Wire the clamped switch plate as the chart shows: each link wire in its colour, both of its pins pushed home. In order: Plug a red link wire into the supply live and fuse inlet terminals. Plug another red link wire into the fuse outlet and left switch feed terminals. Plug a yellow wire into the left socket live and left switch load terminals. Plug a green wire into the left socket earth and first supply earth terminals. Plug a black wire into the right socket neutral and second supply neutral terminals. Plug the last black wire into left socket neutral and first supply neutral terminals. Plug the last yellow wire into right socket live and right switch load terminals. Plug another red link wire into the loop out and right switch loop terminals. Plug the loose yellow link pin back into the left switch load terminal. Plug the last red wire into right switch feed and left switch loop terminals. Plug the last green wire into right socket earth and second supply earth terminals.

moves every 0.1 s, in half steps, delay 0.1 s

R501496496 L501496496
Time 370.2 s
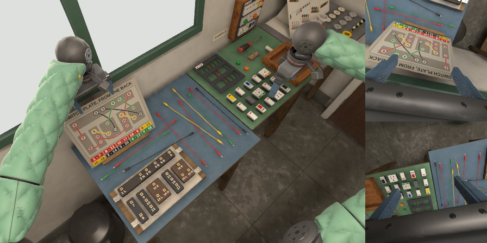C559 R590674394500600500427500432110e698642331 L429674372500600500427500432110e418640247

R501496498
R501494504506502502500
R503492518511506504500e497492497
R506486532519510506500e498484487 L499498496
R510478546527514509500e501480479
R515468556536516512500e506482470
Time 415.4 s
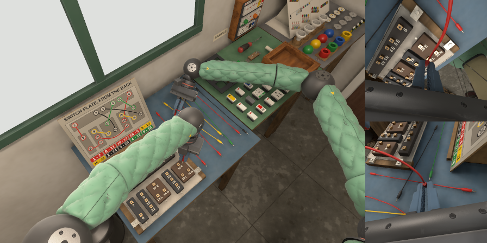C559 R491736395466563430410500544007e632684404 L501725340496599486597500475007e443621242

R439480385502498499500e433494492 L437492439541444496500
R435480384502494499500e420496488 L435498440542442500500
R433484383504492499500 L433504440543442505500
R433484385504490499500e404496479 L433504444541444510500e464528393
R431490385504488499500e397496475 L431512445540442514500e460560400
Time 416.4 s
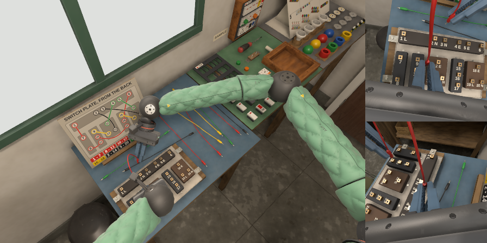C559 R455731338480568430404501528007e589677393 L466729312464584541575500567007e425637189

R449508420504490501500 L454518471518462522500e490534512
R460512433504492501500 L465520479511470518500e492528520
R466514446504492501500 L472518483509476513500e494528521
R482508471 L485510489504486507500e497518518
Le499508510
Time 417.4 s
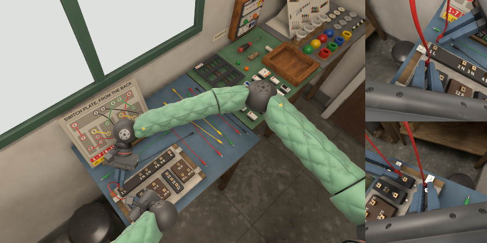C559 R443734319486571431402500519007e574678385 L455734306439571536552500586007e423643191

R504496501
R507496504 L504498501
hold
hold
hold
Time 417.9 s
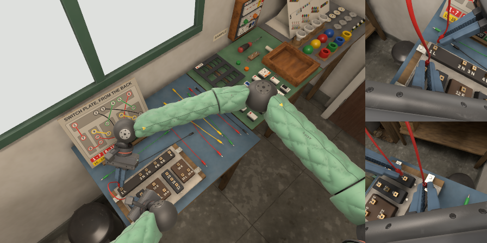C559 R444734319486571431402500519007e574678385 L455734306439571536552500586007e423643192

hold
hold
R505502497 L506502500
R507506498 L508508500
R505510497 L508512500
R502510499 L504510499
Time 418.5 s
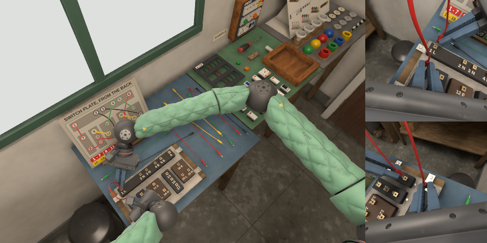C559 R444736319486571431402500519007e574679386 L456736306439571537552500586007e423644193

R502510499 L502510499
R504508499 L502508499
R504508499 L502508501
R502508499 L504508501
R502510499501500498500
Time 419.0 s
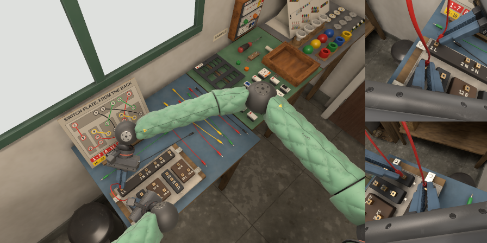C559 R444738319486570430402499519007e575681386 L456739306439570537552500586007e422646194

hold
hold
R502502499 L502504501
R502494499 L502506501
R504494501
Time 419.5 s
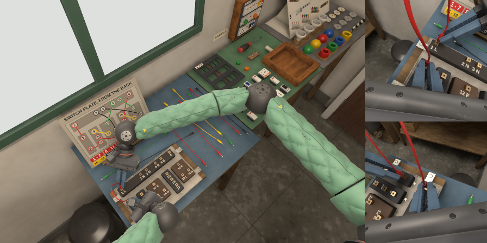C559 R444738319486570430402500519007e574681385 L456739306439570537552500586007e422647194

hold
R503498503
R504500501
R502506501
R502508499
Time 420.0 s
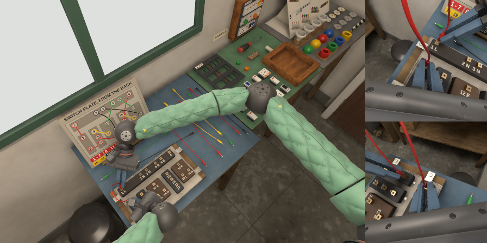C559 R444738319486571431402500519007e574681385 L456740306439570537552500586007e422647194

hold
hold
hold
R502504499
R503506497
hold
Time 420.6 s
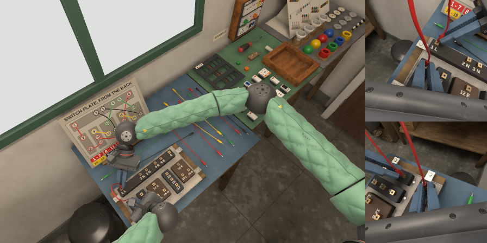C559 R444739320486571431402500519007e574681385 L456740306439570537552500586007e422647194

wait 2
R502508499 L502506501
R502512499 L502510501e494526500
R502516499 L502516501e490538497
R503520497 L502518501e490540497
R503522497 L502516501
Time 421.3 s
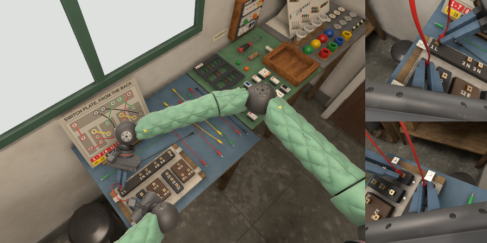C559 R444740320486570430402500519007e574682385 L456741306439570537552500586007e421651193

R503526497 L501516502
L499518502
R503528497 L499520502
hold
R502528499 L502520501
